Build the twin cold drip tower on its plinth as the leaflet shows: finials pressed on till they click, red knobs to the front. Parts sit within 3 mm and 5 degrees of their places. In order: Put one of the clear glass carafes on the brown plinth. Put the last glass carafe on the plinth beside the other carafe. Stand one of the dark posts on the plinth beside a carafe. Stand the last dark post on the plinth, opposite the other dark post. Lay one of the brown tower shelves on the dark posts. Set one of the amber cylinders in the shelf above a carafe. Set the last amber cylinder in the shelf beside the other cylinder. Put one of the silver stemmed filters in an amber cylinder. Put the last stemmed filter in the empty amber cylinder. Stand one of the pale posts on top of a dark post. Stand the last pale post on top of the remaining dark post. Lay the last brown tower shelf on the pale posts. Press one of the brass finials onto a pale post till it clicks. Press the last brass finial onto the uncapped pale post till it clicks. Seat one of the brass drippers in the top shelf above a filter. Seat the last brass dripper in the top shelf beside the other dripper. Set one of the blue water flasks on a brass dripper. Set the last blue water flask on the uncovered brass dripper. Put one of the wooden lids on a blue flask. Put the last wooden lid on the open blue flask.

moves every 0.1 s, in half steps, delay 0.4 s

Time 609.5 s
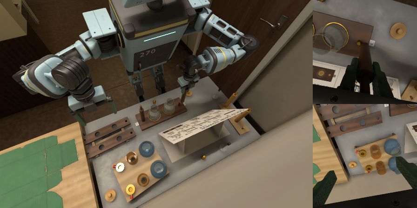C559 R444627309508598484590500544110e375609343 L539679378500600499590500544025e610622405

L500510500
hold
hold
hold
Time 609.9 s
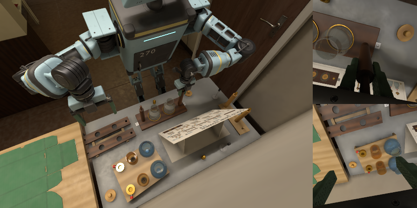C559 R444627309508598484590500544110e376609343 L536683377500600499590500544025e609624404

L500512500
L500524500
L500524500
L500518500
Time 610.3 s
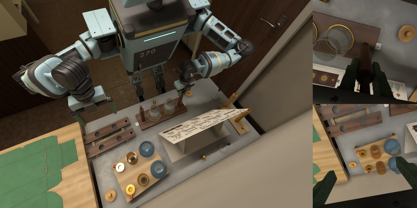C559 R444627309508598484590500544110e375609343 L536684377500600499590500544025e609625404

hold
hold
hold
L500502500500500500517
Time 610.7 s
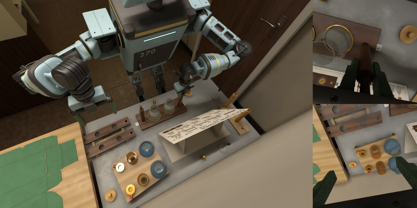C559 R444627309508598484590500544110e375609343 L536688377500600499590500544025e609627404

L500500500
hold
hold
hold
hold
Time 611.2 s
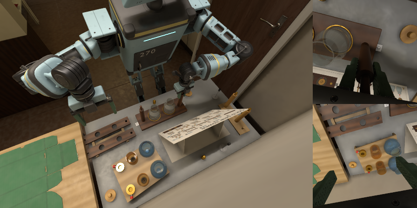C559 R444628309508598484590500544110e375609343 L536689377500600499590500544040e608627404

hold
R492524507502514499466 L500472500e505478494
R481550514504530499500 L501442502
R471574522504544499500 L498422501
R468586525506554498500 L500418500
R467592527508556498500 L506428498499502504500
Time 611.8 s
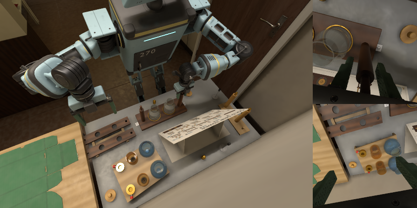C559 R444628309508598484590500543110e374609344 L536688377500600499590500544042e609626404

R467594527506556498500 L513442496501504510500
R467594527506556498500 L521458493502508520500
R467592527505556496500 L524472490501510529500
R467592529505558496500 L530480488499512536500
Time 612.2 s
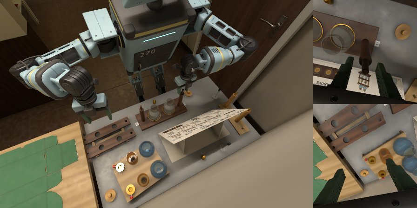C559 R437645314503599487599498510076e366608354 L537672377500600499590501544042e610617403

R467592529508558498500 L532480488499512536500
R467592527508556498500 L532480488501512535500e533506563
R466594525505556496500 L531480486501512535500
R466592525505556496500 L534480487499512536500
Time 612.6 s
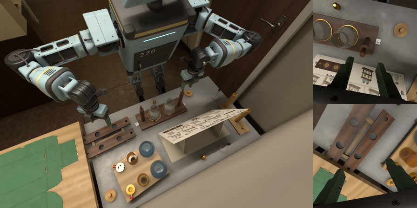C559 R430665320500600491595497468076e361604362 L541663375483599500591516539042e619617415

R469588527506554498500 L534478489499514536500
R476572522506544498500 L534478489501514535500
R482556516504534499500 L534478487501512535500
R490530507502520499500 L534478489501512535500
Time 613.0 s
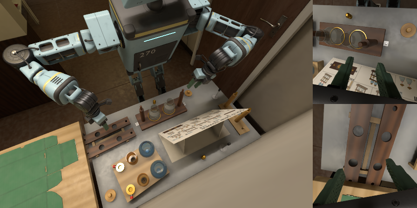C559 R423686326500600496573497431076e360603364 L548659372457590502586540531042e625619428

L534476489501512535500
L532478490500512534500
L530480490499512530500
L519488494500508519500
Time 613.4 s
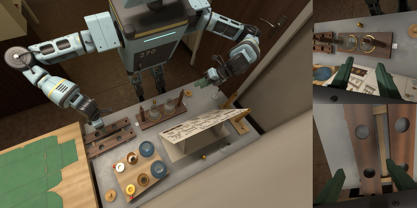C559 R418700330500600500549500413076e360605363 L556654369435576508575562523042e626623434

R500500500 L506496498
hold
hold
R501524497 L500500500
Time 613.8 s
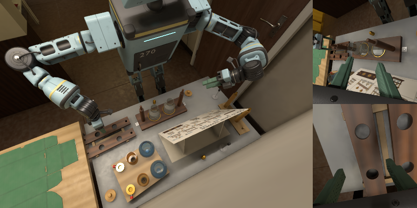C559 R418700330500600500548500412076e360605363 L563650367421559514561578517042e625626434

R505548494
R506562492500498500500
R504562492
R501554496
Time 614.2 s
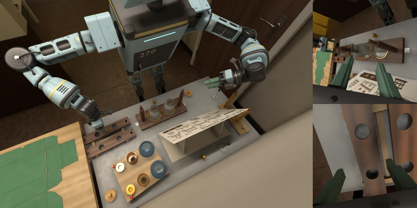C559 R418700330500600500548500412076e361606363 L563649367420558514560578517042e625626434

R500540500
R500522500
hold
hold
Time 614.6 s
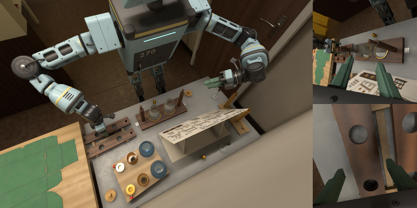C559 R419714329500600500548500413076e363615359 L563649367420558514560578517042e625626434

R500500500500500500460
R500500500500500500460
R500500500500500500460
R500500500500500500460
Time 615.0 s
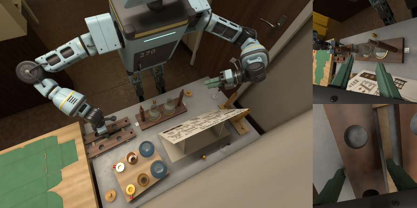C559 R419718328500600500548500413076e364616358 L563649367420558514560578517042e625626434

R500500500500500500490
R500500500500500500490
R500500500500500500490
hold
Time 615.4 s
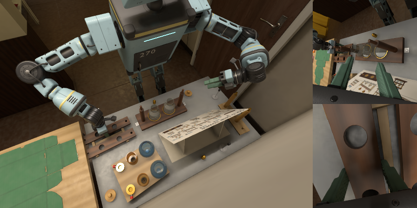C559 R419718328500600500548500413057e364616358 L563649367420558514560578517042e625626434

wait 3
R518498509
R535496518
R541488523
R538478519
R523454512
R508430504
R500406500500502500500
